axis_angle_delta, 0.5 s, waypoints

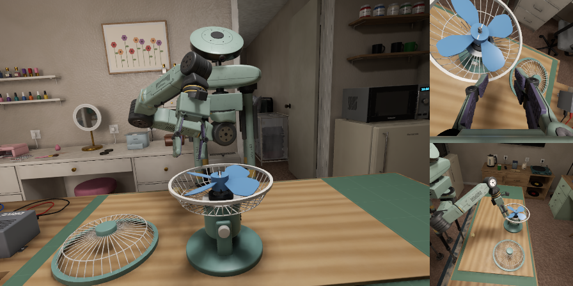R 708 -63 228, 47 -7 -88, 37 -89 27, 52. Base. Camera 1278 49 366, -98 -8 -21, -7 100 -6

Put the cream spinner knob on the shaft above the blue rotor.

position: -16.3 -7.9 -9.2; rotation: -0.14 0.98 -0.12 12.9
